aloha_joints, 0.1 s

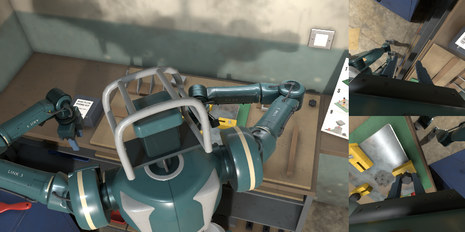R joints 79 51 -84 129 -100 87 -148, 359 -153 124, 8 7 -99, -71 70 -1, 29. L joints 130 63 -122 123 -73 85 128, 366 265 221, 0 0 -100, 96 -27 0, 48. Torso joints 484. Base. Camera -535 24 1280, 65 -8 -76, -22 -97 -9
[2.274, 1.099, -2.133, 2.147, -1.271, 1.477, 2.240, 0.44, 1.387, 0.882, -1.471, 2.244, -1.749, 1.525, -2.581, 0.26, 0.484, 0.000, 0.000, 0.000]

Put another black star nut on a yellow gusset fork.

[2.274, 1.099, -2.133, 2.148, -1.271, 1.477, 2.241, 0.44, 1.374, 0.881, -1.480, 2.244, -1.767, 1.516, -2.579, 0.00, 0.484, 0.000, 0.000, 0.000]
